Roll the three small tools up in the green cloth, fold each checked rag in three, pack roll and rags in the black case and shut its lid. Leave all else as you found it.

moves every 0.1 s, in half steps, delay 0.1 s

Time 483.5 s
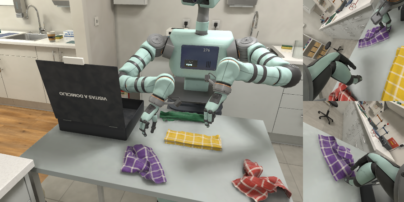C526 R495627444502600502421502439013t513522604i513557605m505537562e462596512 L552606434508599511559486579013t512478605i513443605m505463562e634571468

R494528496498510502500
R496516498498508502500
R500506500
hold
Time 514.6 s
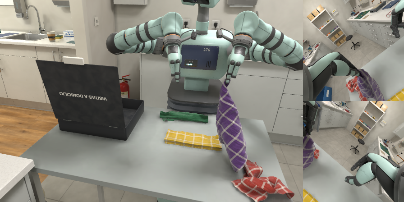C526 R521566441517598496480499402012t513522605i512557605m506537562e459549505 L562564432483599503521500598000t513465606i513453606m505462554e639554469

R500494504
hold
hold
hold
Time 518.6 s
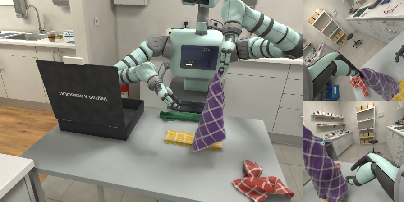C526 R525596449580558483479500402012t513522605i512556605m506537562e446598530 L558556440494600501521500598000t513465606i513453606m505462554e634543469

hold
hold
hold
hold
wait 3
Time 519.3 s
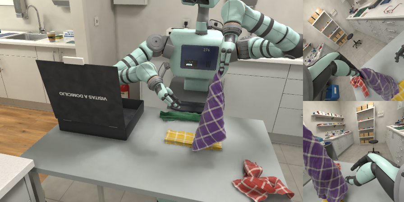C526 R525596449580558483479500402012t513522605i512556605m506537562e446598530 L558556440494600501521500598000t513465606i513453606m505462554e634543469

hold
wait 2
L502496502498504500500
L502496504498508498500
L502498504500514498500
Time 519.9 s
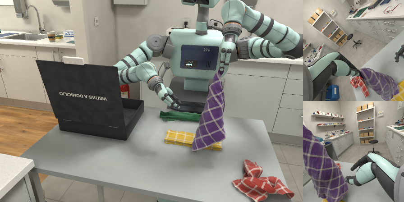C526 R524596449580558483479500402012t513522605i512556605m506537562e446598530 L558556440495600501523500597000t513465606i513453606m505462554e634543469

L500498504500520500500
L500496504498526500500
L502496504498530498500
L502498506498530498500
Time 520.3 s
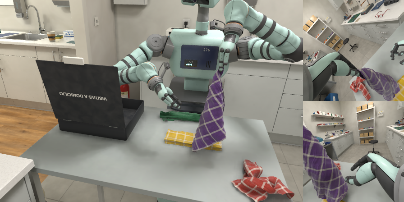C526 R525596449580558483479500402012t513522605i512556605m506537562e446598530 L558556441496600501539501592000t513465606i513453606m505462554e635548468

L500498506498530498500e494536494
L500498504500530498500
L500498504500530500500
L500496506498530500500
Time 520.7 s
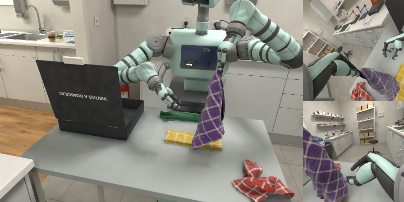C526 R525596449580558483479500402012t513522605i512556605m506537562e446598530 L558556441498600501560500580000t513465606i513453606m505462554e634554467

L502496506498530498500
L502498506498532498500
L500498506500532498500
L500496506500530498500
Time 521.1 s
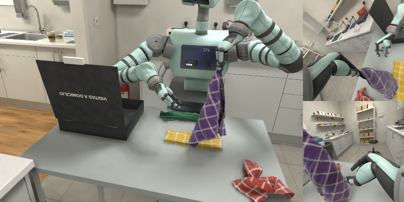C526 R525596449580558483479500402012t513522605i512556605m506537562e446598530 L558556442499600500577500563000t513465606i513453606m505462554e633558467

L500498504500530500500
L500498504500530500500
L500496506500530500500e482518497
L500496506500532500500
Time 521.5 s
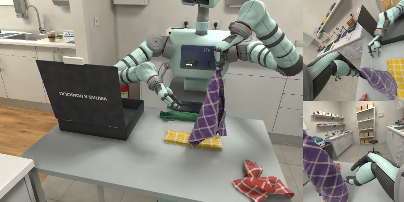C526 R525596449580558483479500402012t513522605i512556605m506537562e446598530 L557556443500600500590500543000t513465606i513453606m505462554e631561466

L498498506500532500500
L498498506498530500500
L500496506498530500500
L500496506500530500500
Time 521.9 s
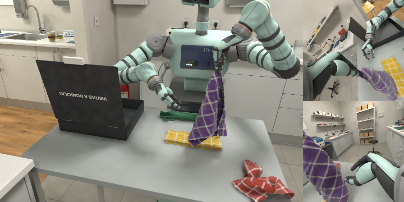C526 R525596449580558483479500402012t513522605i512556605m506537562e446598530 L557556443500600500598500520000t513465606i513453606m505462554e628562466

L500498506500530500500
L500498506500530500500
L500498506500530500500
L500496504500526500500
